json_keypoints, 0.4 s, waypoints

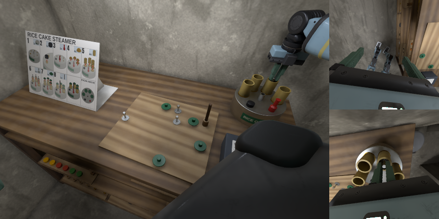R 357 -749 162, 0 0 -100, -77 -63 0, 11. L 376 163 291, 0 0 -100, 28 -96 0, 110. Base. Head -36 45. Camera 170 -48 536, 57 -42 -71, -59 -81 0
{"right": {"points": [356.7, -748.2, 282.4, 368.4, -738.9, 162.4, 344.8, -758.3, 162.5]}, "left": {"points": [376.4, 163.2, 410.9, 394.2, 100.6, 291.0, 358.1, 225.5, 290.8]}, "base": [0.0, 0.0, 0.000], "head": [-0.630, 0.786]}

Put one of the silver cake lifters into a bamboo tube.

{"right": {"points": [356.7, -748.3, 282.6, 373.4, -734.8, 162.6, 339.8, -762.5, 162.7]}, "head": [-0.629, 0.786]}
